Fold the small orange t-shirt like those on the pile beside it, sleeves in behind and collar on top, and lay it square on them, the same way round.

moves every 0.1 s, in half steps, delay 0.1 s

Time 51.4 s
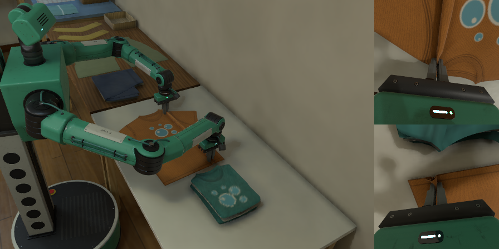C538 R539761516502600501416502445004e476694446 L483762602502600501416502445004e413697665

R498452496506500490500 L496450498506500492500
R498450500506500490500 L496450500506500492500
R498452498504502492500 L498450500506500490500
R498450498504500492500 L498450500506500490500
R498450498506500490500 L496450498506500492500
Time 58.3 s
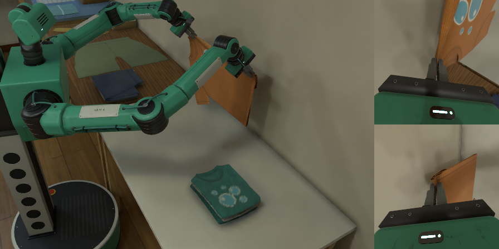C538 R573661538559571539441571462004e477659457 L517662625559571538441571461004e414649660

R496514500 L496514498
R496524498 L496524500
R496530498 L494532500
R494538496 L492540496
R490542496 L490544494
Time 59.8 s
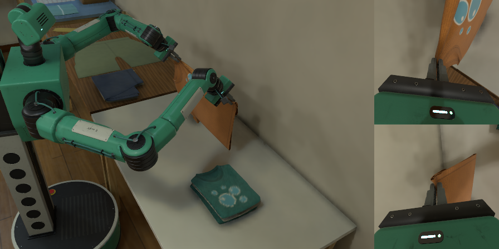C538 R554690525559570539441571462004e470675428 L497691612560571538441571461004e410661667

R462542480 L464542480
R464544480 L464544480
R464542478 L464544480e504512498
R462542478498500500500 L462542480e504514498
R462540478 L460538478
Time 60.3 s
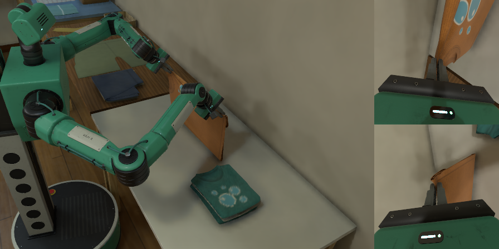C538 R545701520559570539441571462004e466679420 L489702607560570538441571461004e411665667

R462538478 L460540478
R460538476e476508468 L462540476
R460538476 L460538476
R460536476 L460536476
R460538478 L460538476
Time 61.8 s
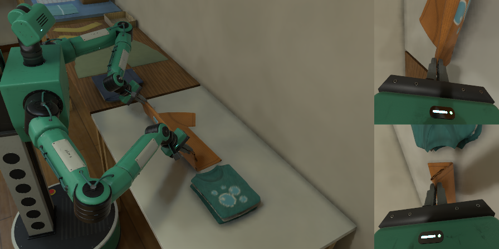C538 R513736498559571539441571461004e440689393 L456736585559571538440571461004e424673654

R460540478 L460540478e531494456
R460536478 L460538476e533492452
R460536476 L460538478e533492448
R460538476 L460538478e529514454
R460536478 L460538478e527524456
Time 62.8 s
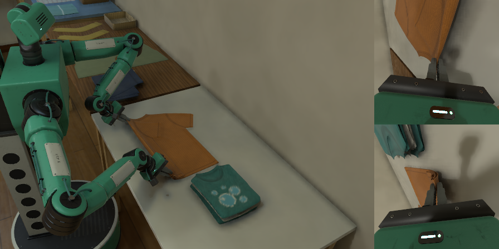C538 R494756486559571539441571462004e426688384 L437756573559571538440570461004e438677630

R482514492 L482514490e514490464
R488508494 L488508494e508490472
R494502498 Le504492488
L496502502
R498498502
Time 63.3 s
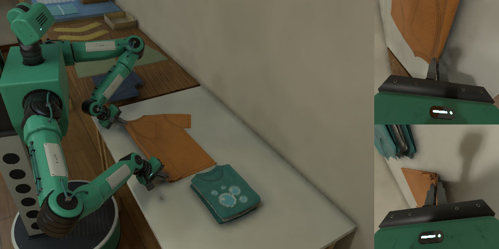C538 R491759484559571539441571462004e423688382 L434759571559571538440570461004e441678622

hold
hold
R498496500500500498500
hold
R498498502
R498498502500500500521 L498498500500500498522
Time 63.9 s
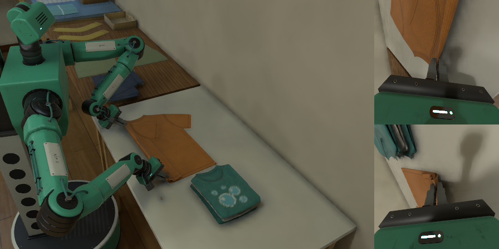C538 R491759484560570539441571461004e423688382 L434759571559571538440570461004e441678622

R498496500 L498496500
R496494500
R494494500 L496496502
R496494500 L496496500
R496494500 L498496500
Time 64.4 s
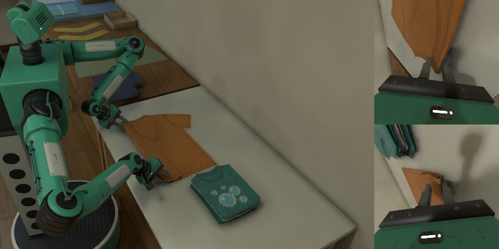C538 R490759484559570539441571462025e423687382 L433759571560571538441571461026e441678622

R496494500 L498496500
R496494500 L496496500
R496494500 L496496500
hold
hold
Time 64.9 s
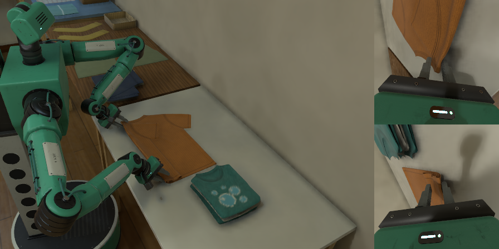C538 R490758484559570539441571462025e422687382 L433758570560571538441571461026e441677622

hold
L498498502
hold
R498498504 L498498502
hold
L498500502
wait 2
R492498498e500502500 L494498500e502492490
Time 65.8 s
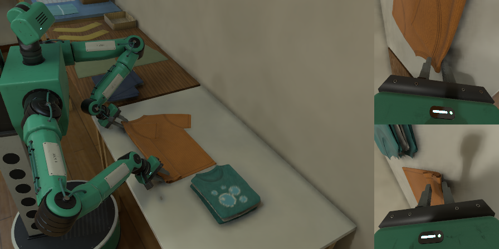C538 R490758484559570539441571462025e422687382 L433758571560571538441571461026e441677622

R488496496498502500500e494500496 L490498496500500502500e504484482
R486492492498502502500 L486494492e506482480
R482494490498500504500 L482492490498500504500e504482480
R480490492496500506500 L480492490496500506500e500490488
R480486492496500506500 L482488490496500506500e500492500
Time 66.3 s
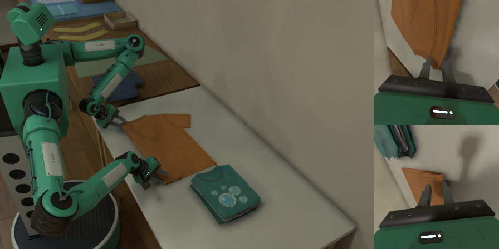C538 R487757482559572537440570461025e420685381 L431757569558572538439569461026e442674617

R484482492496500506500 L484484494496500506500e498484500
R490478494496500506500 L488480496496500506500e498466502
R494474500494500508500 L494474498494500508500e492450508
R500470504492500512500 L500470502492498512500e484450530
R508462508492500514500 L506464508492498514500e477454556
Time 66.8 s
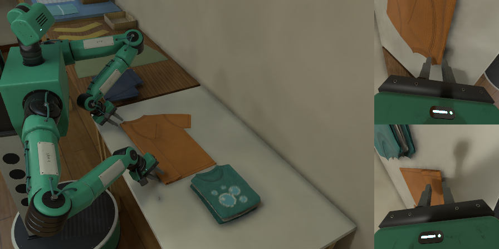C538 R484752480554577534435564458025e418683379 L428753567553577534435563458026e442666618

R512454512490500514500 L512458512490500514500e467456566
R516456514490500514500 L516458512490500514500
R518464514492500514500 L518462514490500514500
R522476516492500514500 L524474514492500512500e465496572
R524488516492500514510 L530484514492500512510e467510564
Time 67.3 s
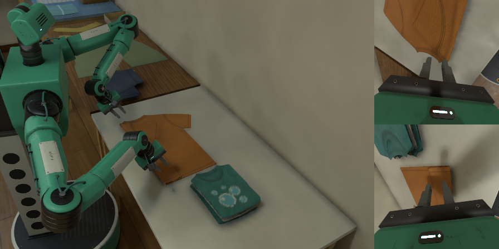C538 R488741483541587526427549453025e429684385 L432741570541587527427549452026e431655639

R528496520492500512500 L540490516492500512500
R534498522492500512500 L548492519492500512500
R538498526492500512500 L558492521492500512500
R542498529492500510500 L566492521492500510500
R546498529492500510500 L572494523492500510500
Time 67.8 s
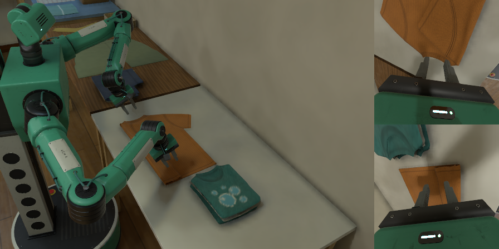C538 R497740489531593520422537450035e441687393 L444739574530593521422537449036e424656650

R548498531492500512500 L578494527492500510500e484506520
R548498531492500512500 L580494527492500510500e490508514
R548498531494500510500 L580494527492500510500e496512508
R548496533494500510500 L580496527492500512500e502514502
R546496531492500510500 L578494525492500510500
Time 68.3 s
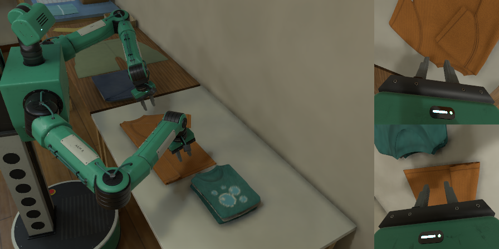C538 R511740497520597513419524447035e456688407 L466738581520597514419524447036e420658656

R542498528492500512500 L574496525492500510500
R540498526492500512500 L568498525492500510500
R536500524494500508500 L562500523494500508500
R532504522496500506500 L556504519496500506500
R530512518496500506500 L552514519496500506500e520518478
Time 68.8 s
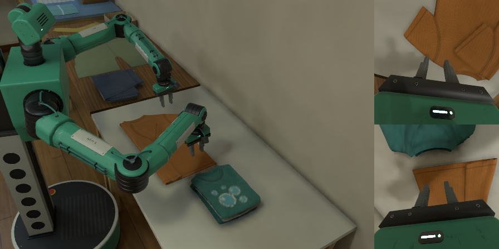C538 R523740505509599506417511446035e467689422 L487738588509599507417511445036e423663654

R530520518496500504500 L550524519496500504500
R530532518496502504500 L548536519496500504500
R528538518496500504500 L546544521498500504500
R526544516496500504500 L544552519498500504500
R522544514498500504500 L538552516498500502500
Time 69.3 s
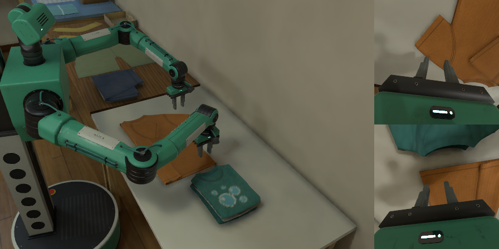C538 R532748510504600502416504446035e472691434 L501746593503600503416504445036e428671649

R516538512498500502500 L530546514498500502500
R512530510498500502500 L524536512498500502500e514528476
R508520506 L516526506e510518480
R504514504 L510516504498500500500
R502506502 L502508502
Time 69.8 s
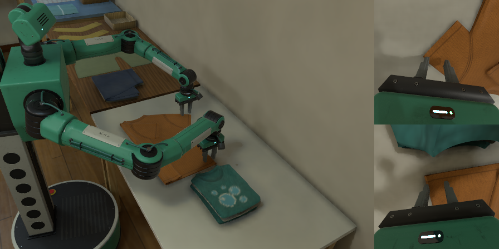C538 R537759513500600500416501446035e475695442 L510759596500600501416501445036e432680643

R498500502498500500500
L498498502
R498496502500500500500
R498498500
R498506500 L494506500
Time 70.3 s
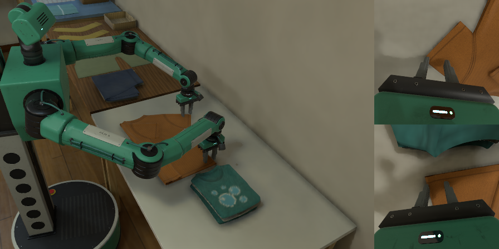C538 R538759513500600500416500446035e475696443 L511760597500600500416500445036e432680643

R496516500 L492512500
R496518500 L492510500
R496514500 L494504502
R496510500
R496508500 L496500500
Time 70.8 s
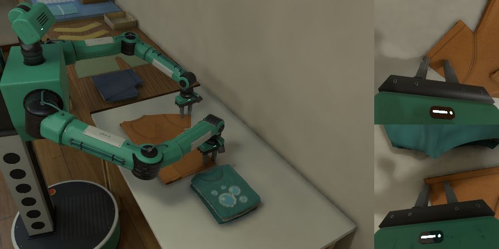C538 R537763513500600500416500446035e474697443 L510762597500600500416500445036e432681643

L498502500
hold
R496506500 L498502500
L498502500
L498502500
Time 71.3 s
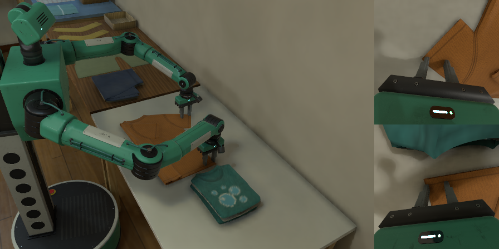C538 R537763513501600500416500446035e474697443 L509763597500600500416500445036e432682643

R496504498 L498502500
hold
L498500500
L498500500
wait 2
R496506500
L498502502
hold
L498502500
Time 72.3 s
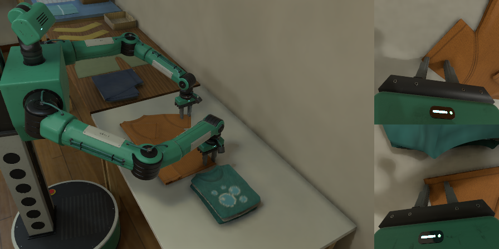C538 R537763513501600500416500446035e474697443 L509764597500600500416500445036e432683643

L498504500
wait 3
R496504500500500500496 L498504500500500500496
hold
R498506500
hold
R498506500500500500496 L498504502500500500496
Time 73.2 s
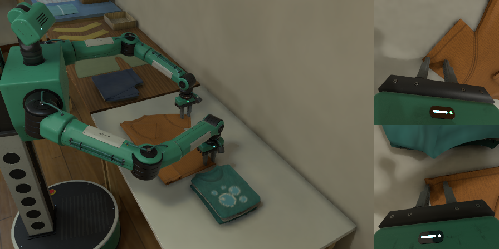C538 R537763513501600500416500446031e474697443 L510764597500600500416500445032e432683643

hold
R498506498500500500497 L498504500500500500497
hold
R498506500500500500497 L498504500500500500497
hold
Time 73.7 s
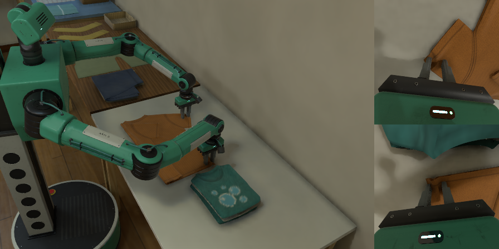C538 R537763513500600500416501446022e474697443 L510764597501600500416501445023e432683643

hold
hold
R498504500498500500496 L498506502500500502496
L498504502
R498506500500500500500
hold
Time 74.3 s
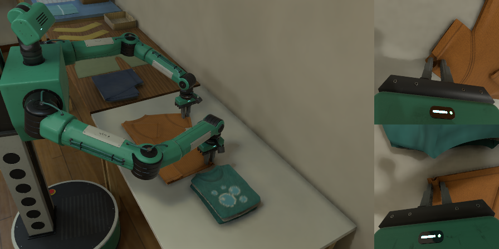C538 R537763513500600500416500446018e475697443 L510764597500600500416500445019e432683643

R498506498500500500496 L498504500500500500496
hold
R498506500500500500497
hold
R498506500500500500497 L498506500502500500495
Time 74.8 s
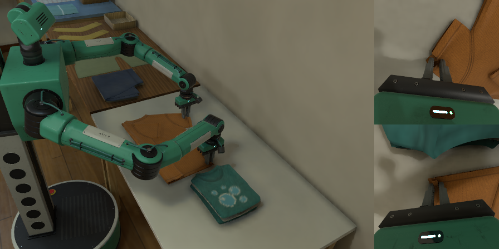C538 R537763513500600500416500446012e474697443 L510764597500600500416500445015e432683643

hold
L498504500
hold
R498506500498500500495 L498504500500500500495
L498504500500500500495
hold
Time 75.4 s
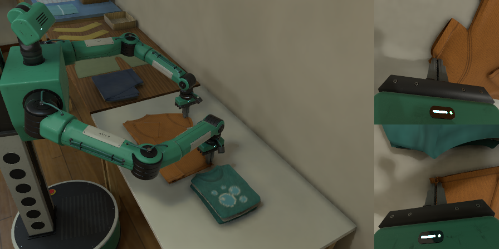C538 R537763513500600500416500446003e475697443 L510764597500600501416501445003e432683642

hold
hold
R496504498500500500490
R496506498
hold
hold
R498506500
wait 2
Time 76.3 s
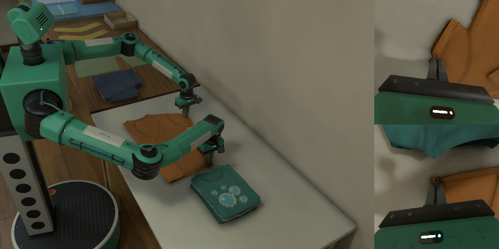C538 R537763513500600500416500446003e475697443 L510764597500600501416501445003e432683642

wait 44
R498502500502500498500 L496498500
R496500498502500496500 L496492500500500498500
R496498498502500496500 L494482500502500494500
R496492498504500494500 L492472498504500494500
R494488498504500492500 L490464496504500492500
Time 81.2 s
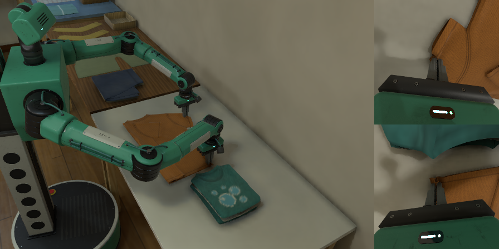C538 R537762513503600502416504446003e474697441 L509760596503600502417504445003e431680644

R494484496506500490500 L490458494506502490500
R494482498508498488500 L486454492506502490500
R494482498508498488500 L482452492506500490500
R494484498508500488500 L478454490506500488500e492462508
R492486496508500488500 L478458488508500488500e492464506
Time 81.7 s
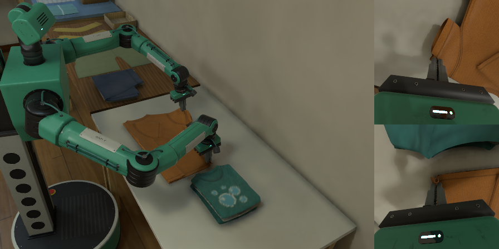C538 R536759512513599509417516446003e471697433 L505749594514599508417516446003e428671648

R492486496508500486500 L476462486508500488500e492470506
R492488496508500486500 L474468486508500488500e494474504
R490492496508500486500 L470472484508500486500
R490490496510500486500 L468472482508500486500
R490488494510500486500 L462474478510500486500
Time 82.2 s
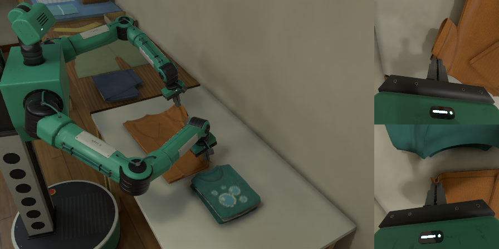C538 R534756511526595517420531448003e466697424 L498740589526595516420531448003e426663650

R488490494510500486500 L458476475510500486500
R486492494510500484500 L456480473508500486500
R486492494508500484500 L456482473508500486500
R488492494508500486500 L456486473510500486500e506480484
R488494494510500486500 L458490475510500486500e508480480
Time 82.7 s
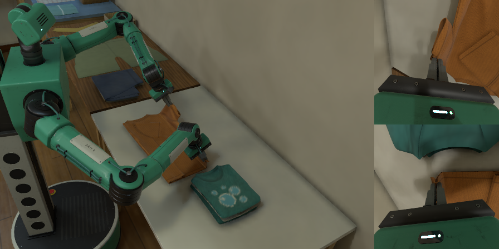C538 R531754509538589524425545451003e461697416 L488735583538590524425545451003e425658649

R488498494508500486500 L458496475508500488500e510488480
R488498494506500488500 L456502475506500490500e512496478
R488500496508500490500 L456510475506500490500
R486502496508500488500 L456516475508500490500
R488502494506500488500 L458520473508500490500
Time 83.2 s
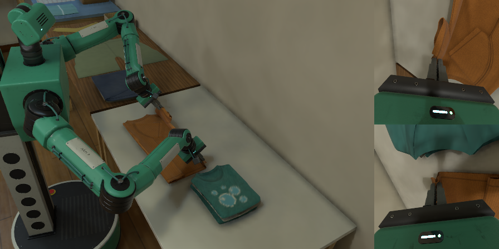C538 R528754507547582531431557456003e456699409 L476736575548583530430556455003e428654643

R488502494506500488500 L458522475506498488500
R490502496508500488500 L462524480506498488500
R490502496508500490500 L466524482506500490500
R490502496504500492500 L470524482506500494500
R490504498502500494500 L472526486504500496500e518516464
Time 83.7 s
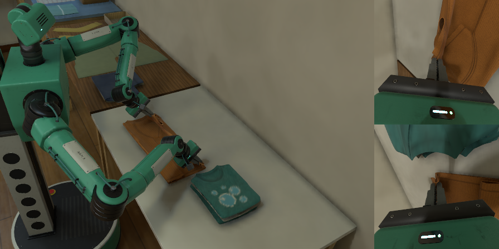C538 R526755505555575536437566460003e451700404 L467742569555575535437566459003e434658634

R492506498502500496500 L474528488502500496500
R492504498502500496500 L476530488502500496500
R492506498 L478532488502500498500
R494506498502500498500 L482532490502500498500
R494504498502500496500 L484530494502500498500
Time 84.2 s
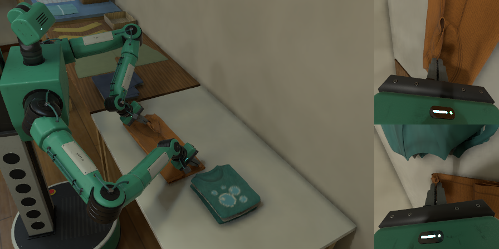C538 R524758504558572538439569461003e448701402 L460752565558572538439569461003e440666624

R494502498 L486526494
R496502500 L490524496500500498500
R498502502502500498500 L492520498
R498502502 L494512498500500498500
R496500500 L496508500
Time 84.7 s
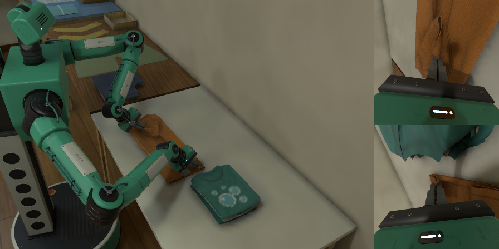C538 R524759504559571539441571462003e447702401 L458758563559571538440570461003e441671621

L498504502
hold
hold
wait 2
R498496500500500500525 L496496500500500500526
R498494500
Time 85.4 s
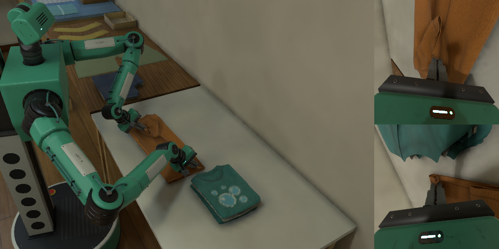C538 R523759504559571539441571462009e447702401 L458759563559571538440570461011e441672621

R496492500 L496494498
R496492502498500498500 L496494498502500498500
R496492502 L496494500
R496494502 L496494500
R496494500 L496494500
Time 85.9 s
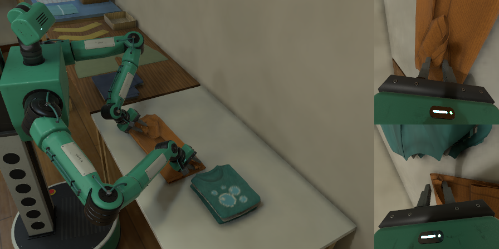C538 R523758504560571538441571461028e447702401 L458758563560570539441571462029e441672620

R496494500 L496494500
hold
L498498500
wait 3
R494496500 L494498498
R492496498500500502500 L490498496
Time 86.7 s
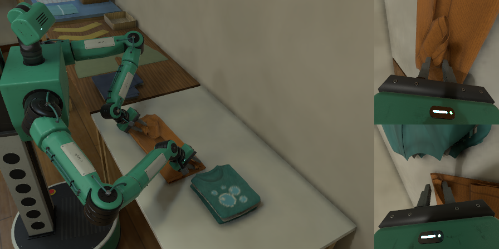C538 R523757503560571538441571461028e447701401 L457757563560570539441571462029e441671620

R488496496 L484498492498500502500e502496494
R484496494498500502500 L482496490498500504500
R482496492498500504500 L480494488498500504500
R480494492498500504500 L480492490
R480492492498500504500 L482490494498500502500
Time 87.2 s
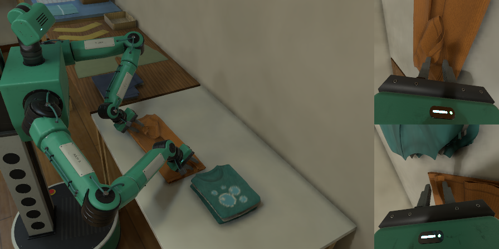C538 R520757502558572538439569461028e445700399 L454756560558572538439569461029e442671618

R482488490496500504500 L486488496496500504500
R484484488494498506500 L492484498494502510500
R486480488490496510500 L496478502494504516500
R488470490488496512500 L500466506492504518500
R488460488488494514500 L502456510490504520500
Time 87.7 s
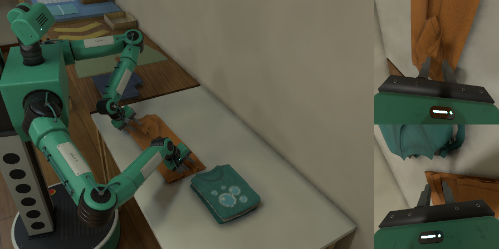C538 R516753498553577535436563456028e444697397 L451753559552578534433562459029e441669622

R488452486486494514500 L504450512490506522500
R488448486486494514500 L506446514492506520500
R488450486488492514500e510474504 L508448516492508520500
R488456484488490512500e508474502 L510452516492510520500
R490460484488488508500 L514456522492512518500e467478546
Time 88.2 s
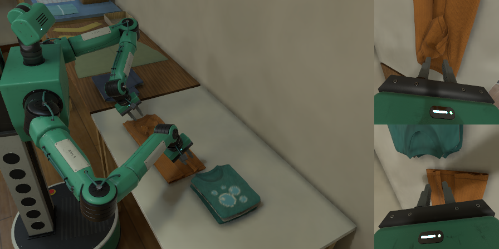C538 R513740494539588527432547444028e446689397 L453738562536591523419542459029e431659640

R490460484488486506500 L522456526494516516500
R490462484488484506500 L526460530494516516500
R490464484488484506500 L530460534494516516500
R490464482488484506500 L536460540496516516500
R490464482490484506500 L539462544496516516500
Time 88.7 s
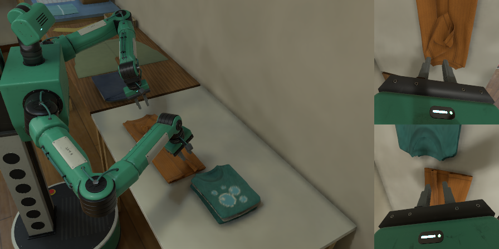C538 R511731489531592522438537431028e446685397 L460728569524596514409527469029e424655650

R492464480490486506500 L543462549494516516500
R492468480488486506500 L545464549494516514500
R492472484490486506500 L541470545496514512500
R492478488492488504500 L534476538498512510500e492498508
R494484490494492502500 L526482530498508506500e496496502
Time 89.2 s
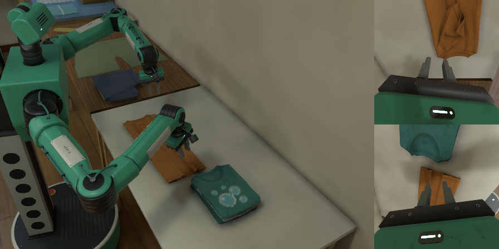C538 R509722484523596516447527420028e446682396 L472718582511599506402512482029e417656658

R496488494496496502500 L516488520498504504500
L506492510
R498496500
hold
hold
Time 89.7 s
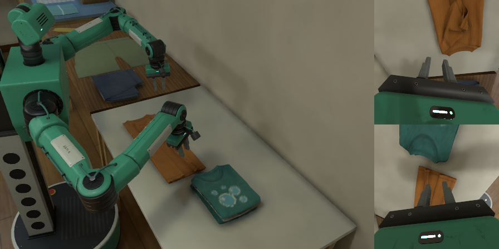C538 R509720482521597514450523417028e446681396 L476715586507600504401508486029e416655659

hold
hold
R502502506500498500506 L500502500502504500484
R506504512498494498500 L500506500502506500500
R512506518498490496500 L502510502502508498500
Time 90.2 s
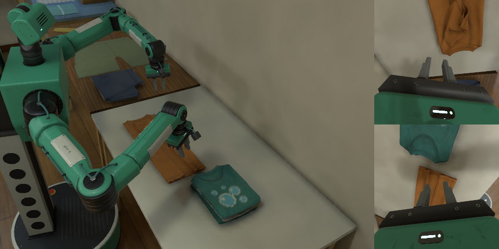C538 R509721483522597514452523416034e447682397 L477716586507600505401508488013e417656658

R516508524498488496500 L504514502504512498500
R520512528496484496500 L504518500506516498500
R524516532496482494500 L506522500506518498500
R526518536496480494500 L508524500508522498500
R526520538494476492500 L508526498508524496500
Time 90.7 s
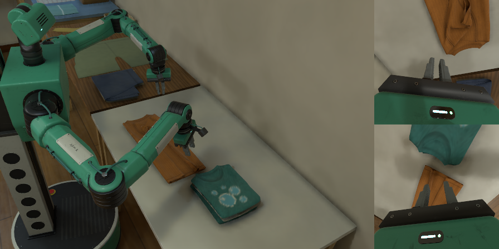C538 R516725491523596515467522408034e453684404 L479722586510599510401510505013e419658657

R526520538494474492500 L506528496508524496500
R524520536494476492500 L506528496508524496500
R520522534496476492500 L506526496508524496500
R518522532496476492500 L506526496510524496500e512504486
R516522528494476494500 L504526496510524496500
